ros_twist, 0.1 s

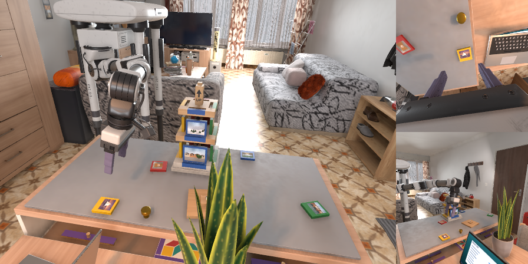R 810 338 182, 0 -23 -97, 100 2 0, 74. Base. Camera 1327 645 568, -88 -13 -46, -16 99 3

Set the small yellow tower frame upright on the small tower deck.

twist: {linear: {x: 0.027, y: -0.077, z: -0.157}, angular: {x: -0.04, y: 0.01, z: 0.00}}
gripper: {position: 0.074}
cmd_vel: {linear: {x: 0.000, y: 0.000}, angular: {z: 0.00}}
